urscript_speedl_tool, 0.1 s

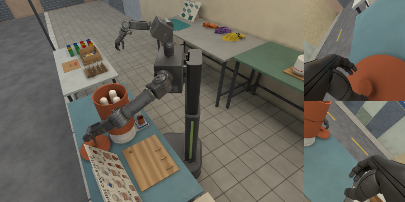R -344 672 1472, 0 100 0, -82 0 -57, 22, tips 13 22 105, 20 57 105, 5 56 105, -8 34 56, -18 33 50. L -561 1050 795, 0 100 0, 85 0 -53, 56, tips 13 -5 105, 20 -73 105, 5 -73 105, -8 -34 55, -18 -33 50. Base. Camera 1858, -7 66 75, 99 11 0

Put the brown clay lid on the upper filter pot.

speedl(in_tool([0.000, 0.000, 0.000, 0.00, 0.00, 0.00]), a=5) # right
rq_move(184) # right
set_thumb([0.000, 0.000, 0.000]) # right
set_index([0.000, 0.000, 0.000]) # right
set_middle([0.000, 0.000, 0.000]) # right
set_ring([0.000, 0.000, 0.000]) # right
set_little([0.000, 0.000, 0.000]) # right
speedl(in_tool([-0.002, 0.005, 0.044, 0.00, 0.00, 0.00]), a=5) # left
rq_move(79) # left
set_thumb([0.000, 0.000, 0.000]) # left
set_index([0.000, 0.000, 0.000]) # left
set_middle([0.000, 0.000, 0.000]) # left
set_ring([0.000, 0.000, 0.000]) # left
set_little([0.000, 0.000, 0.000]) # left
set_base([0.000, 0.000, 0.00])
